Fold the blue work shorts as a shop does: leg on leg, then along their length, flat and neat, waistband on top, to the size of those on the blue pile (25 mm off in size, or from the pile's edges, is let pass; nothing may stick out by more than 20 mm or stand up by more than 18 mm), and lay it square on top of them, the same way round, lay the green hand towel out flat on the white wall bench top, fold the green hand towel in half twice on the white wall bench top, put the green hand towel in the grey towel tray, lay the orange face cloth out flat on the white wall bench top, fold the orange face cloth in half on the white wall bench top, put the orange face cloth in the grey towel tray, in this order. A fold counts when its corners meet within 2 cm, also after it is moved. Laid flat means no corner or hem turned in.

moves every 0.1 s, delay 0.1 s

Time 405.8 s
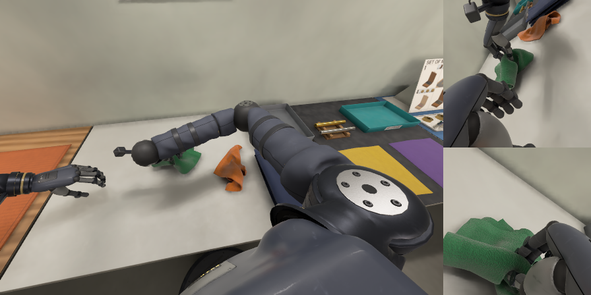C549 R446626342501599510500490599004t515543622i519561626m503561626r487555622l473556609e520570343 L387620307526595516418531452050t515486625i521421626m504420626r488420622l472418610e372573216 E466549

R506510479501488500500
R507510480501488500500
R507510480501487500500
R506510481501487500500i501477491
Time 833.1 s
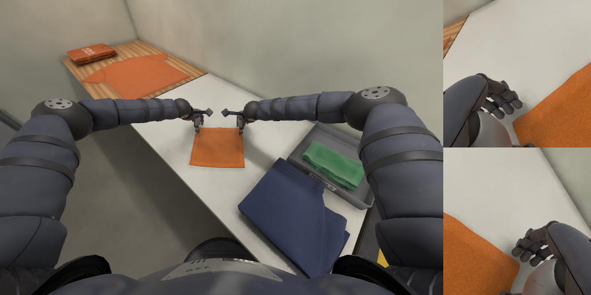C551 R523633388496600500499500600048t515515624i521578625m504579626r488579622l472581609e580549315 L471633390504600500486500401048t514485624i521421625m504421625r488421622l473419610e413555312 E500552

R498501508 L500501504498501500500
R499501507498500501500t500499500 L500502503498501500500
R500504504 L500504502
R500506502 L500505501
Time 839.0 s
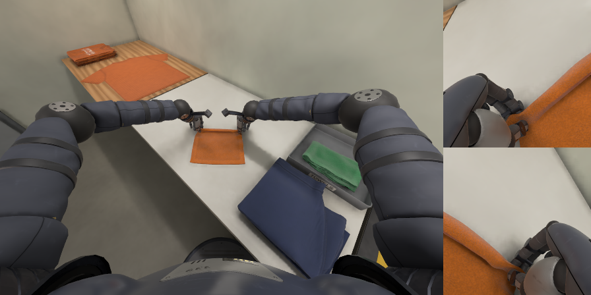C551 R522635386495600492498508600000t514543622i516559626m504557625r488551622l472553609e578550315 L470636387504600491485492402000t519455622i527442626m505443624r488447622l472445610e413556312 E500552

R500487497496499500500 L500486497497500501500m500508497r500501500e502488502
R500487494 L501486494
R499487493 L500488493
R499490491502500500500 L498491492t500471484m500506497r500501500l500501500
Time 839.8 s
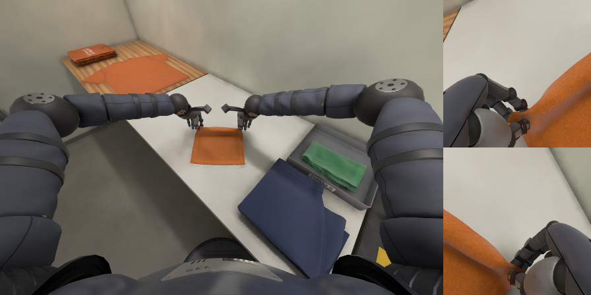C551 R522627380495600495497505600000t514543622i516559626m504557625r488551622l472553609e584544313 L470627381504600495486495401000t520455622i529441626m504447624r488449622l472447610e407550310 E500552

R500495487507499500500e509493495 L499495486507500499500e486496494
R500497486508500500500i503478491m500490496e508495496 L499497486507500499500l501501500e487498492
R500498486508500500500e509499496 L499498486508500499500e486502492
R499499485508500500500e510502496 L499500486508500499500e487505492
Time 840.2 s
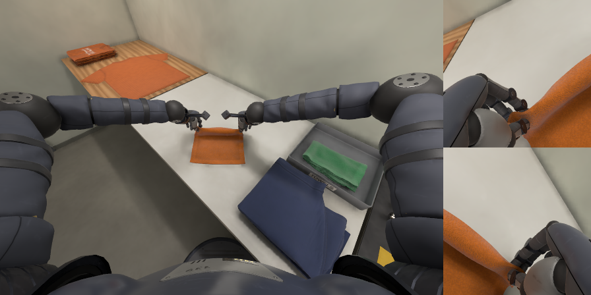C551 R522625374495600507497493600000t514543622i516559626m504556625r488551622l472553609e588541311 L470625375505600506486507401000t520454622i529441626m504447624r488449622l473447610e401548306 E500552

R499500485508499501500e510505496 L499501485507500499500e486507493
R500501485508499501500i504477491e510506496 L499501485507500499500e488508493
R500501486508500500500e505502498 L500500486508500498500e488509492
R500501486508500500500t505529484l500499500e505508498 L499500486509500498500
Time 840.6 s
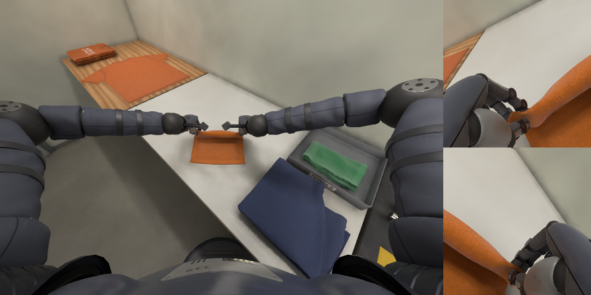C551 R522625368494598519496481598000t514543622i516559626m504556625r488551622l472553609e592542310 L469625370507598518486519403000t520454622i529441627m504447624r488449622l473448610e395551303 E500552

R499500486508500500500r500499500 L499500486509500499500
R500501485508500501500m501490495 L499502486508500499500
R500502486509499501500 L500503486508500499500
R500503490507499500500 L500502490506500499500
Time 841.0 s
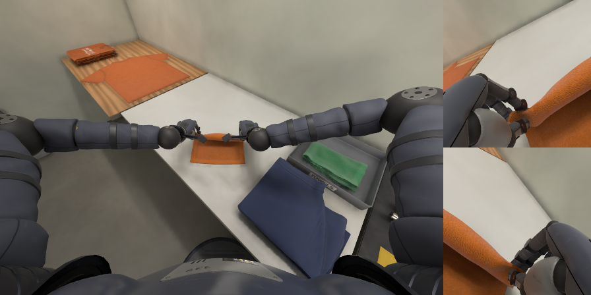C551 R521624363493595531496469595000t514543622i516559626m504556625r488550622l472552609e595547309 L469625364509595530487531406000t520454622i529441627m504447624r488449622l473448610e391557299 E500552

L499501496503500499500
Lm501506497
L500501500500500500500
L501500500
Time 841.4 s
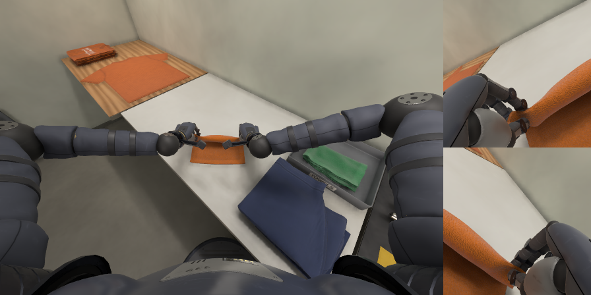C551 R522625362494594534495466594000t514543622i516559626m504556625r488550622l472552609e595548308 L469625363510594533487534407000t521454622i529441627m505447624r488449622l473448610e390558298 E500552

Lm500506497
hold
hold
R500496501 L500496500
R500492501 L500492501
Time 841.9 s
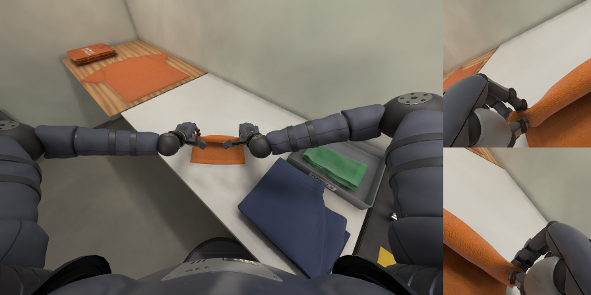C551 R522624362494594533495466594000t514543622i516559626m504556625r488550622l472552609e595548308 L469625363509594533487534407000t520454622i529441627m504447624r488449622l473448610e390558298 E500552

R500490501 L500490501
R500490500 L500491500e499492500
R500490500 L500491500501500500500e499492500
R500491500501500500500 L500490500
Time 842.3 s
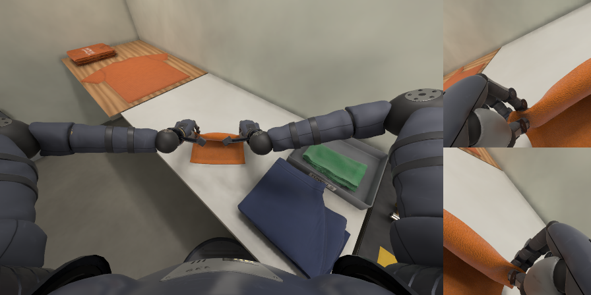C551 R521620362494594534495466594000t514543622i516559626m504556625r488550622l472552609e596546308 L469621363510594533487534407000t520454622i529441627m504447624r488449622l473448610e390555298 E500552

R500491498502500500500 L500491499501500500500
R500491498e501493499 L500491498
R500494499 L499494498501500500500
hold
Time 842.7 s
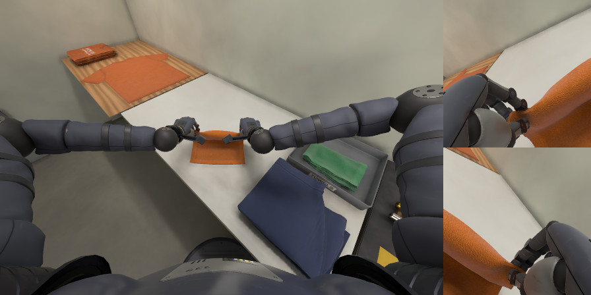C551 R522617362493593535495464593000t514544622i516559626m504556625r488550622l472552609e596543308 L469617363509593535487536407000t520453622i529441627m504447624r488449622l473448610e389554298 E500552

hold
hold
R500504504 L501504504499500500500
R500507508499500500500 L501507508498500500500
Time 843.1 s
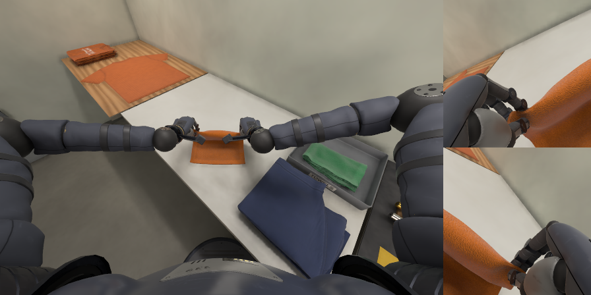C551 R521618363494593535495464593000t514544622i516559626m504556625r488550622l472552609e596544308 L469618364509593534488535407000t520453622i529441627m504447624r488449622l473448610e389554298 E500552

R500509509497500500500 L500509510498500500500
R500509509 L500509509498500500500
R500510507499501500500 L501510507
R501510505 L500510505
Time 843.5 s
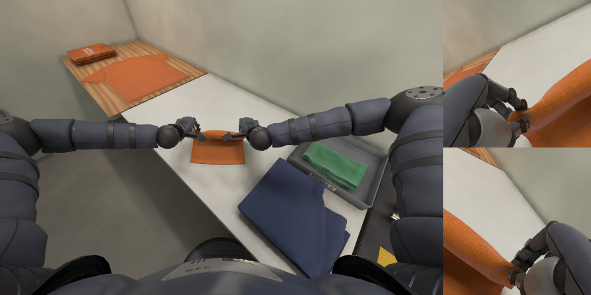C551 R521622366494594532496467594000t514543622i516559626m504556625r488550622l472552609e595546309 L469622367509594532488533406000t520454622i529441627m504447624r488449622l473448610e392556300 E500552

R500509500502500500500 L500509500503500500500
R500507495505500500500 L500507495505500500500
R500505490506500500500e501508500 L499505490505500499500
R500504487506500501500e501506499 L499503487506500499500e495507495
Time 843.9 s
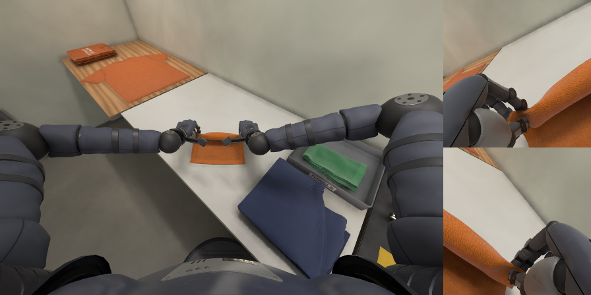C551 R522625365494593537496462593000t514544622i516559626m504556625r488550622l472552609e594550309 L469625366510593536488537408000t520453622i529440627m504447624r488449622l473448610e391560299 E500552

R500503487506499501500 L499503487506500499500
R500504487506499500500 L500504487505500499500
R500504487505500500500 L500504487505500499500
R500504487504500500500 L499505487505500500500
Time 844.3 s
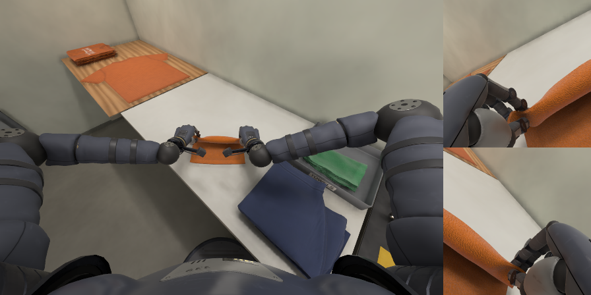C551 R521626359493589545495455589000t514544622i516560626m504556625r488550622l472552609e595553308 L469627360511589544489545411000t521453622i529440627m504447624r488449622l473448610e389564296 E500552

R500505487504500500500 L499505488505500500500
R500505489504500500500e501514498 L499504489504500499500
R500503493e502509498 L500503492
R500500498501500500500e500504499
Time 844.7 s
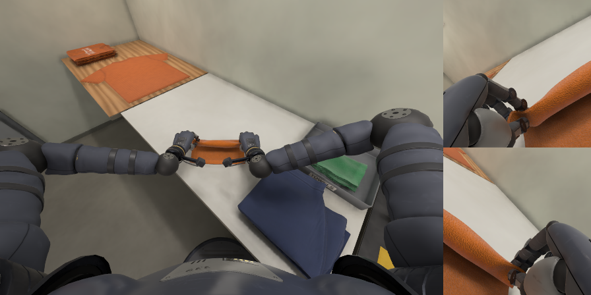C551 R521628355493587549495451587000t514544622i516560626m504556625r488550622l472552609e596558308 L469628356511587549489550414000t521453622i529440627m504447624r488449622l473448610e388567294 E500552

hold
hold
R500500496501500500500 L500500497502500500500
R500500492503500501500 L500500493503500500500
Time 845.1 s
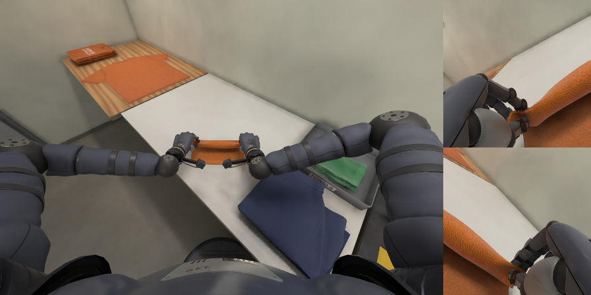C551 R521628354493586550495450586000t514544622i516560626m504556625r488550622l472552609e596559307 L469629356511586550489551414000t521453622i529440627m504447624r488449622l473448610e388568294 E500552

R500501491504500501500 L500500491503500500500
R500501491503500500500 L499500491503500499500
R499502491503500500500 L499502491503500499500
R499502492503500500500e501510498 L499502492503500500500
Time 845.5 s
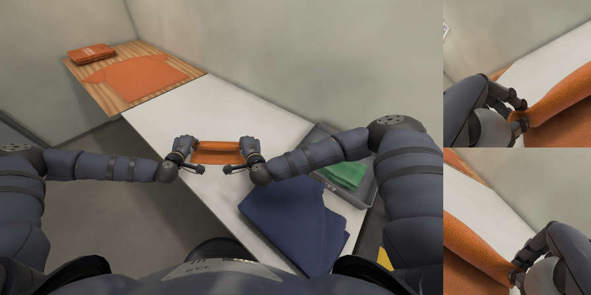C551 R521629351492584554496445584000t514544622i516560626m504556625r488550622l472552609e596562307 L468629352512584553490554417000t521453622i529440627m504447624r488449622l473448610e387570292 E500552

R500502492503500500500e505514495 L500502492503500500500
R501502492e505512495 L500502492
R501501494501500500500e503507497 L500501495501500500500
R500500498 L500500498501500500500
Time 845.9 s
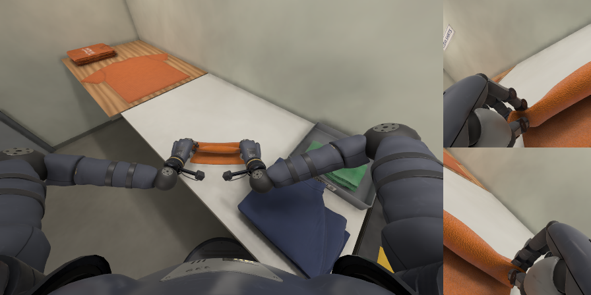C551 R521629348492582557495443582000t514544622i516560626m504556625r488550622l472552609e597566306 L468629349512582556490557418000t521453622i529440627m504447624r488449622l473448610e386572291 E500552

Le502499502
hold
hold
L500500500
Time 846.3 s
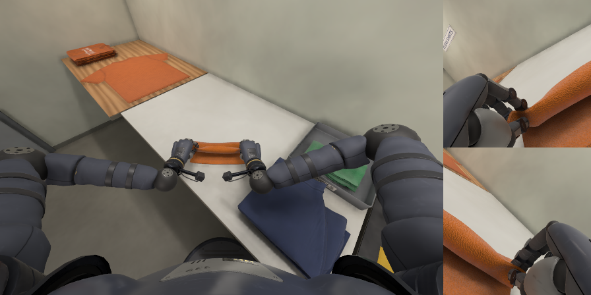C551 R521629348492582557495443582000t514544622i516560626m503556625r488550622l472552609e597566305 L468629349512582556490557419000t521453622i529440627m504447624r488449622l473448610e387571292 E500552

hold
R500501500 L500501500
R500504499 L500504499
R500506498 L500505498
R500506498 L500506498
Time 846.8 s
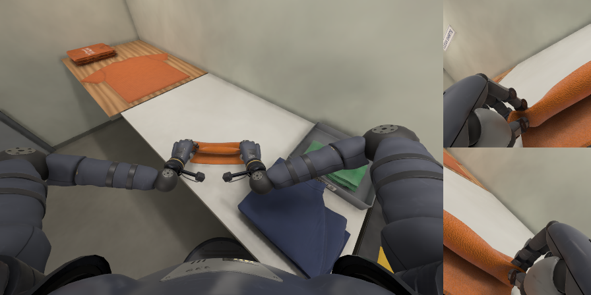C551 R521630347492582557495443582000t514544622i516560626m503556625r488550622l472552609e597567305 L468631349512582556490557419000t521453622i529440627m504447624r488449622l473448610e387572292 E500552

R500505498 L500506498
R500505498 L500506498
R500504499t505526487i504477491m501490496r500501500l500501500 L500504499t499476487i491522491m500505498l500499500
Rt503513494i504484494m501495497r500504500l500504500 L500501500t497490495i491515494m500501499r500496500l499496500
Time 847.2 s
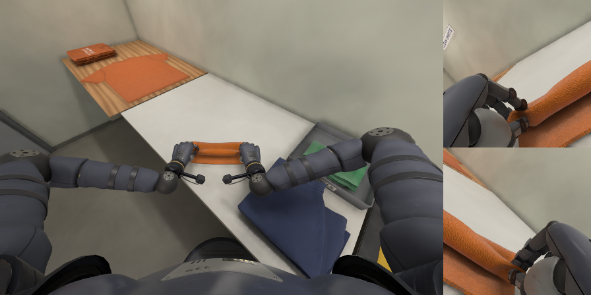C551 R521633347492582557495443582000t514544622i516560626m504557625r488550622l472552609e597569305 L469633348512582556490557419000t520453622i529440627m504447624r488449622l473448610e387574292 E500552

R500499502t501495501i504496498m501503499r500510500l500508500 L500498501t495508501i493504497m500494501r500493500l500493500
R500498503t500489502i503502499m500505500r500511500l500510500 L500497502t496515503i496500498m500492502r500493499l500493500
R500497503t499485502i502505499m500507500r500510500l500510500 L500498503t497519503i497498498m500490502r500490500l501493500
R500497503t499486502i502507500m500506500r500507500l500507500 L500498503t498517502i497496499m500491501r500491500l501493500
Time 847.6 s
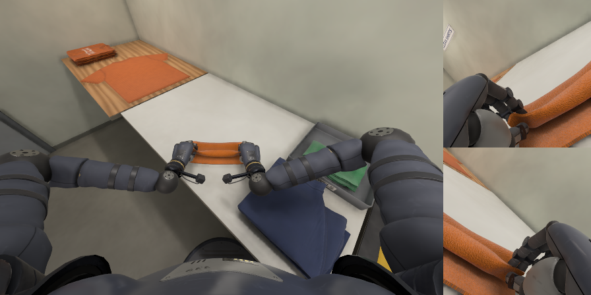C551 R521632348492582557495443582011t515535624i520561625m504561625r488561622l472562609e597569305 L469632349512582556490557419011t515465624i522440625m504439625r488442621l473440610e387573292 E500552

R500498503t500490501i501507500m500506500r500506500l500507500 L501498503i498493500m500492500r500491501l500493500
R500498503t500496500r500505500l500505500 L501498503t500504500m500496500r500494500l499493500
R500498503t500496500i500505500m500505500r500506500l500507500 L500498503t500503500i501494501m500496500r500494500l499492500
R500498502 L500497503
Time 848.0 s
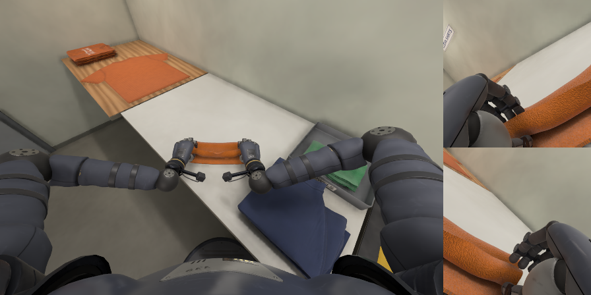C551 R521631349492582557495443582027t515526624i521568625m504568625r488568622l472570609e597568305 L469632350512582556490557419027t515475624i520432625m504432625r488432622l472431610e387573292 E500552

R500498502t500495500i500506500m500506500r500506500l500506500 L500497503t500505500i501494500m500495500r500494500l500493500
R500498503i500504500e499495502 L500498503
R500498503t501494500i500506500m500506500r500506500l500506500 L500498502t501506500i500494500m500494500r500494500l500494500
R499497503 L501498502
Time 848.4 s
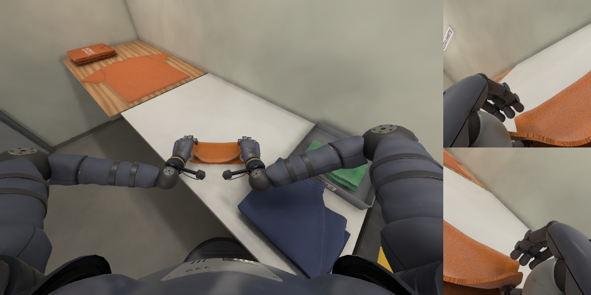C551 R521630350492582557495443582038t515521624i521574625m504574625r488574622l472576610e597566306 L469630352512582556490557419038t515480624i521426625m504427625r488426622l472424610e387572292 E500552

R499497502t500494500i500506500m500506500r500506500l500506500 L501498503t500506500i500494500m500494500r500494500l500494500e502496503
R500498502r500504500 L500498503i500496500r500496500
R500499502 L500499502t500503500
hold
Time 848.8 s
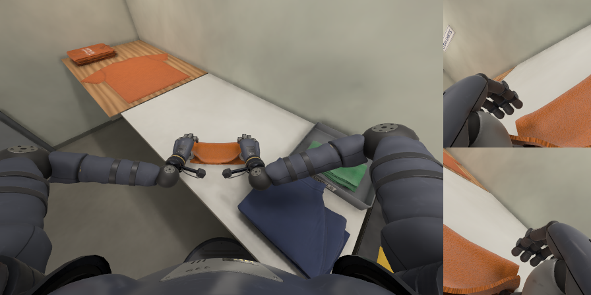C551 R521630351492582557495443582049t515515625i521579625m504579625r487580622l472582610e597566306 L469630353512582556490557419049t515485624i521421625m504421625r488420622l472418610e388572293 E500552

hold
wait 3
L500499499
hold
L500499500
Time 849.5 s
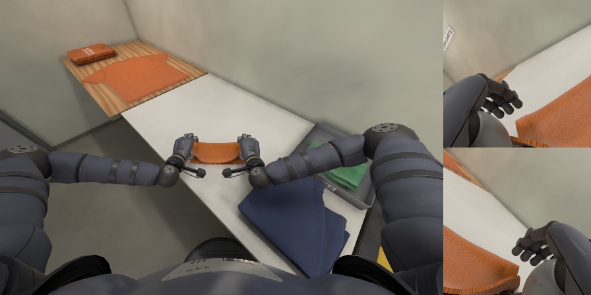C551 R521630351492582557495443582050t515515624i521579625m504580625r487580622l472582610e597566306 L469630353512582556490557419049t515485624i521421626m504421625r488420622l472418610e388572293 E500552

hold
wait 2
R500499497t500498500i500501500m500501500r500501500l501501500 L500500497t500502500i500499500m500499500r500499500l500499500
R500499495t500497500i500502500m500502500r500502500l501502500 L500499494t500503500i500498500m500498500r500498500l500498500
R500499493 L500499493
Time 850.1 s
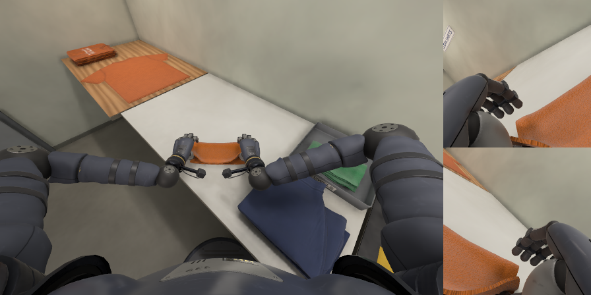C551 R521630350492582557496443582052t515513625i521580625m504580625r487581622l473583610e597566306 L469630351512582556490557419052t515487624i521420626m504420625r488419622l472417610e387572293 E500552

R500499493t500498500i500502500m500502500r500502500l500502500 L500499493t500502500i500498500m500497500r500497500l500498500
R500499494 L500499493i500498500r500498500
R500499494t500498500i500502500m500502500r500502500l500502500 L500500493t500502500i500498500m500498500r500498500l500498500
R500499493 L500500494
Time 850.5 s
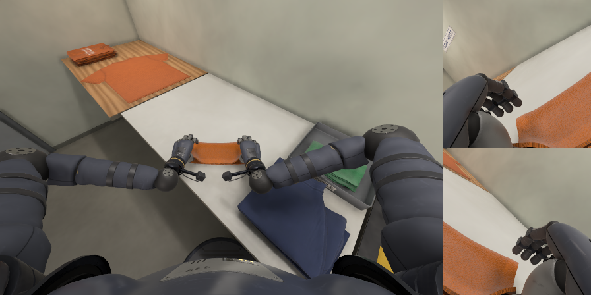C551 R521629348492582557496443582056t515511625i521582625m504582625r487583622l473585610e597567305 L469629349512582556490557419056t515489624i521418626m504417625r487417622l472415610e387572292 E500552

R500499493t500498500i500502500m500502500r500502500 L500499494t500502500i500498500m500498500r500498500l501498500
R501499494l500501500 L500498493
R501499494t500498500i500502500m500502500r500502500l500501500 L501499493t500502500i500498500r500498500
R500499493l500501500e499499501 L501499494e501499501
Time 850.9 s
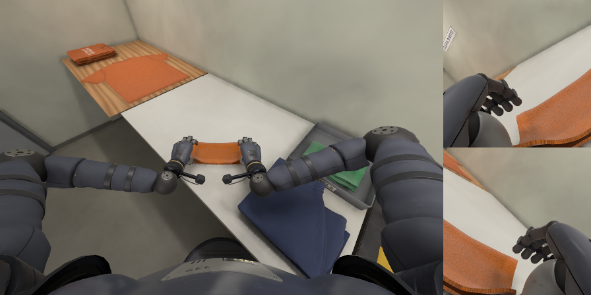C551 R521629345492582557495443582060t515510625i521584625m504584625r487585622l473587609e598568305 L469629346512582556490557419060t515491624i521416626m504416625r487415622l473413610e386573291 E500552

R500499493t500498500i500502500m500502500r500502500l500502500 L501498494t500502500i500498500m500498500r500498500l500499500e500498501
R500498494 L500498494e499499500
R500498494t500498500i500502500m500502500r500502500l500502500 L500499493t500502500i500498500m500498500r500498500l500498499
R500498494 L500498493
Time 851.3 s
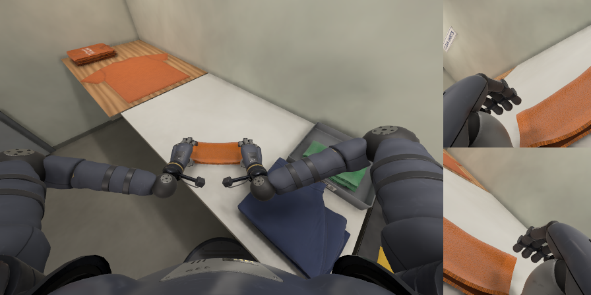C551 R521628342492582557495443582063t515508625i521586625m504586625r487586622l472589609e598567305 L469628343512582556490557419063t515492624i521414626m504414625r487413622l473412609e386572291 E500552

R500498494t500498500i500502500m500502500r500502500l500501500 L500497494t500502500i500498500m500498500r500498500l500498499
R500497493 L500498494
R500497494t500497500i499502500m500502500r500502500l500503499 L500498494t500502500i500498500m500497500r500498500l499495498
R500497494r500502500 L500497494t500502500
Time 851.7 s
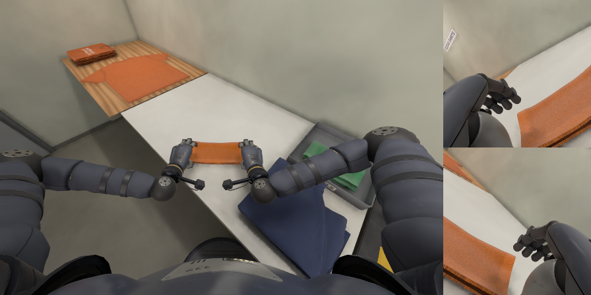C551 R521627339492582557495443582067t515506625i521588625m504588625r487588622l472590609e598568305 L469627340512582556490557419067t515494624i521412626m503412625r487411622l473413610e385572290 E500552

R499497494 L500496495
R499496495i500501500 L500495495
R500495496 L500495495
R500494497e499496501 L500495497
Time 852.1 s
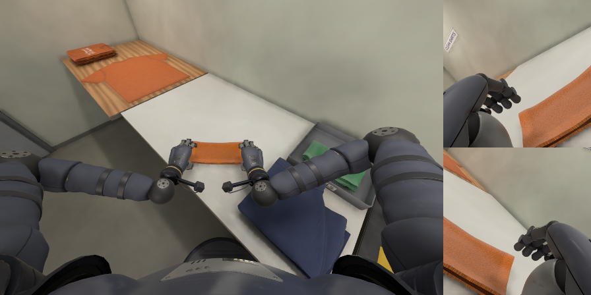C551 R521625337492582557495443582070t515504625i521589625m504589625r487590622l473591608e599568304 L469625338512582556490557419069t515495625i521411626m503410625r487411622l473412610e385572290 E500552

R500494498e499494502 L500495498
R500496499 L500496499
hold
hold
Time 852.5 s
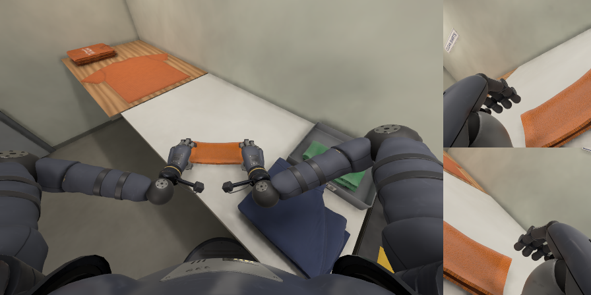C551 R521624337492582557495443582070t515504625i521589625m504589625r487590622l473591608e598566305 L469624338512582556490557419069t515495625i521411626m503410625r487411622l473412610e384572289 E500552

hold
R500502501497500500500t500502500i500498500m500499500r500499500l500499500 L500502501497500500500t500497500i499501500m501501500r500501500l499497499
R500503502493500500500t501507500i500495500m500498500r500498500l500498501 L500503502493500501500t501492500i499504500m501502500r500502500l499498499
R500503503492500500500t500503500i500498500m500499500 L500503503491500501500t500496500i500502500m500501500
R500504503492500499500t501511500i500493500m500496500r500497500l500498500 L500503503492500501500t501489500i500506500m500504500r500502500l499499500
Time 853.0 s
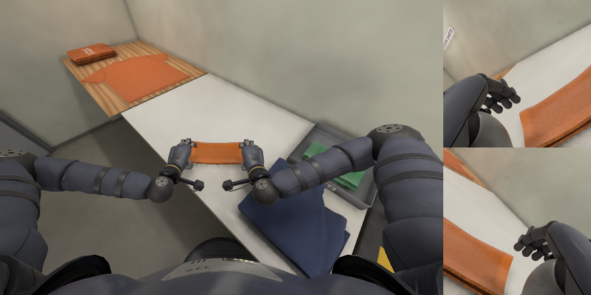C551 R521625337492585551495448585065t515508625i521586625m504588625r487589622l473590609e599565305 L469625338511586551489552415063t515491625i521413626m504412625r487412622l473413610e384570290 E500552

R500504503492500499500t500499500i501500500m500498500r500498500 L500503502492500501500t500502500i501500500m500502500l500499499e501491504
R500503503492500500500t500499500i500499500m500499500r500498500l500498500 L500503502492500501500t500502500i500501500m500503500r500502500l499499499
R501503502491500500500m500499500 L500503503492500501500l499498499
R501504502491501500500t500499500i500499500m501500500r500498500l500499500 L500504503492501501500t500501500m499500500r500503500l500501500
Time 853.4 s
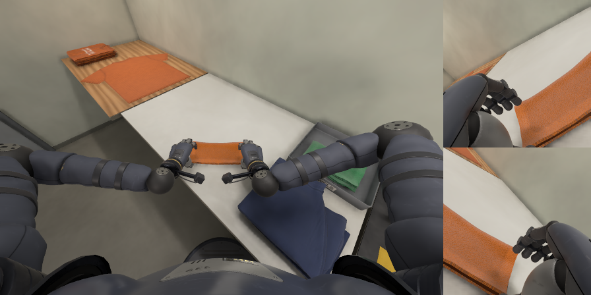C551 R521627338493591540495459591061t515509625i521584625m504586625r487586622l473588609e601562304 L469627339510591540489541409060t515490625i521415626m504414625r487414622l473413609e385567292 E500552

R500503503492501499500t500506500i500497500m500498500l500499500e500492502 L500503503492501501500t500495500i500502500m500501500r500502500l500501500
R499504503492500499500t500502500i500498500m500497500r500497500l500498500 L499503503491500501500t500498500m500503500r500502500l500503500
R499503503492500500500t500507500i500496500r500498500 L499503503491500501500t500493500i500504500
R501503503492500500500t500500499i500499500m500497500r500498500l500498500 L500504502492500502500t499500500i500502500m500503500r500502500l500502500
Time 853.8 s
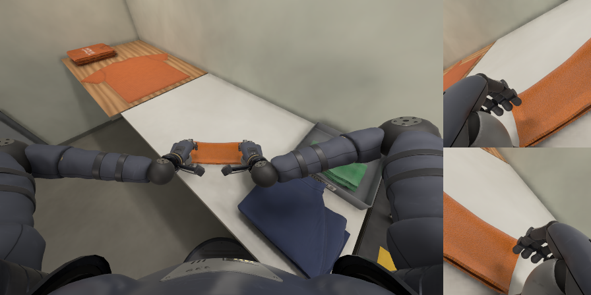C551 R521629339494596529495471596056t515512625i521582625m504583625r487584622l473586609e601560305 L469628340509596528487529405056t515488625i521417626m504416625r487416622l472414609e385563293 E500552

R501504503492500500500t500504500i500497500m500499500 L500504502492500502500t500495500i500503500m500501500e504491506
R500504502492500500500t500499500i500499500r500498500l500498500 L500504503492500501500t500501500i500500499r500503500l500502500e503491505
R500504503492501499500m500499500 L500503503492501501500t500496500i500502500m500501500e502491504
R500503503492501499500 L500503502492501501500t500502500i500501500m500502500l500501500
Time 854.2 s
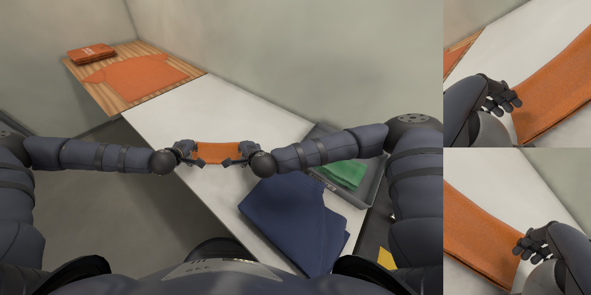C551 R521630339494598517496483598052t515514625i521580625m504582625r487582622l473583609e600558305 L469630340507598516487517402051t515485625i521419625m504418625r487418622l472417609e386560295 E500552

R500502501495500500500
Rm500499500
L500500500i500499500
hold
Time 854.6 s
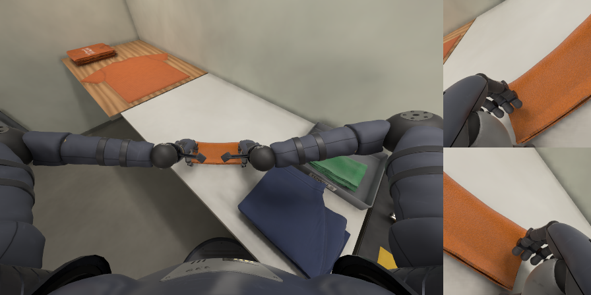C551 R521631340495599511496489599052t515513625i521580625m504581625r487581622l473583609e601557305 L469631341506599510486511402051t515486625i521420625m504420625r487419622l472417609e387559295 E500552

R499500500
hold
hold
hold
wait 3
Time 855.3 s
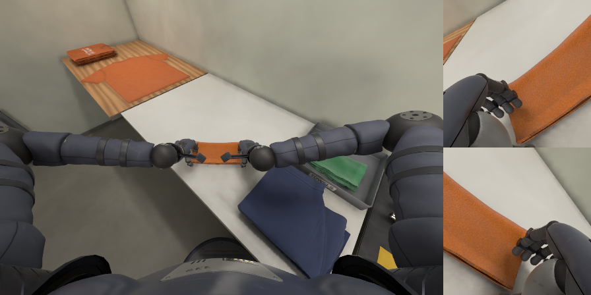C551 R521631340495599511496489599052t515513625i521580625m504580625r487581622l473583609e600557305 L469631341506599511486511402052t515487625i521419625m504420625r487419622l472417609e387559295 E500552

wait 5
R500504502e497498502 L500503502
R500507504e496501502 L499507503
R499508504 L499509502
R500507502 L500508500
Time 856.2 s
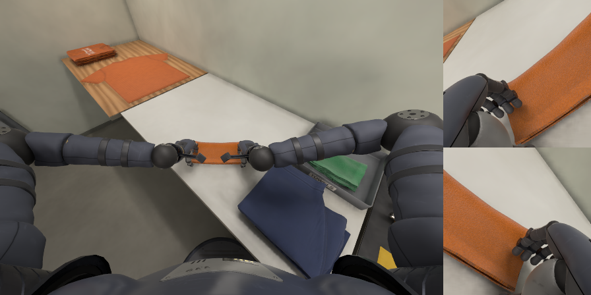C551 R521633341495599511496489599052t515513625i521580625m504580625r487581622l473583609e599557306 L469633342506599510486511402052t515487625i521419625m504420625r487419622l472417609e387560296 E500552

R500506500 L500506500
R500505499 L500504500
R500504499 L500504500
R500504500 L500504500
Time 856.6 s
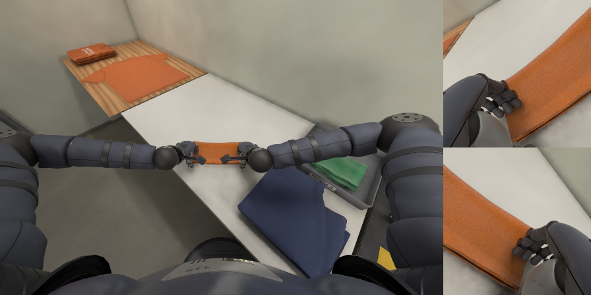C551 R521635341495599511496488599052t515513625i521580625m504580625r487581622l473583609e599559306 L468635342506599511486512402052t515487625i521419625m504420625r487419622l472417609e388562296 E500552

hold
L500503500
hold
Ri500501500
hold
R501504500
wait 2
R500504502499500500500t500503500i500498500m500499500r500494500l500494500 L500503501499500500500t500497500i500501500m500501500r500506500l500506500
